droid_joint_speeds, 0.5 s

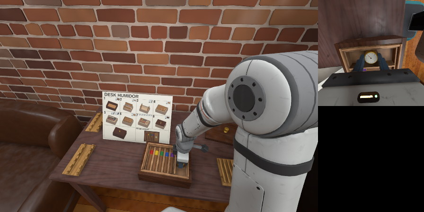R joints -30 16 137 -1 27 113, 360 170 73, 0 -1 -100, -99 -13 0, 38. Torso joints 445. Base. Camera 5 175 707, 74 22 -64, 29 -96 0

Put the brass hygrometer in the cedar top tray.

[0.00, 0.00, 0.00, 0.00, 0.00, 0.00, 0.54, 0.000, 0.000, 0.000, 0.000]
